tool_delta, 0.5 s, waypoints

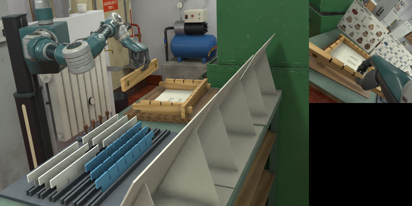R -86 380 1534, 1 100 -1, 92 -2 -39, 9, tips 15 34 124, 24 58 125, 7 59 125, -10 42 56, -22 41 51. Base. Camera 551, -2 34 94, 100 7 0

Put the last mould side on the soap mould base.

R496503501500501500491t503526489i497486495m498488494r500500500l501499501 B497508508
